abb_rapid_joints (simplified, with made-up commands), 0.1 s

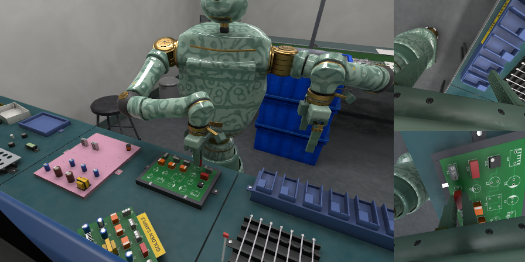R joints 76 14 -71 99 117 -133 51, 449 -21 47, 0 0 -100, 97 -23 0, 11. L joints 97 69 -72 122 145 -130 12, 405 311 171, -1 0 -100, 100 1 -1, 110. Torso joints 284. Base. Camera 1070 102 574, -82 -17 -54, -21 98 2
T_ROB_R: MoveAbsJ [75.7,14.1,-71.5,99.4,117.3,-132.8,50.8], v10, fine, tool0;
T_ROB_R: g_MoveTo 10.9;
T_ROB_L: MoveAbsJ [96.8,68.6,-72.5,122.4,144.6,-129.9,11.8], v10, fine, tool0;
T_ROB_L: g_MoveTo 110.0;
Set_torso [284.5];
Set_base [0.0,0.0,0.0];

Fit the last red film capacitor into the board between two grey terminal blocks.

T_ROB_R: MoveAbsJ [75.0,14.1,-71.4,99.3,116.4,-132.6,50.3], v30, fine, tool0;
T_ROB_R: g_MoveTo 7.9;
Set_base [-0.1,-0.1,0.0];
